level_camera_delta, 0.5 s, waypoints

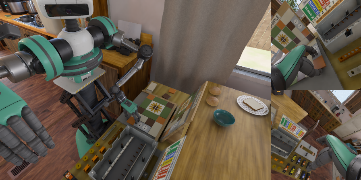R -218 265 163, 0 100 -1, 85 0 -53, 96, tips 15 -12 123, 21 106 124, 4 106 125, -13 107 122, -28 104 102. L -9 721 542, 16 98 -9, -83 18 53, 54, tips 15 -12 124, 24 -81 126, 6 -81 126, -10 -40 64, -21 -39 59. Base. Camera 1556, 1 66 75, 100 -2 0

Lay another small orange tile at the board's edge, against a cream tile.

R500500500 L494496503500500500499t501499500i500501500m500500500r500500502l500500500 B500500500
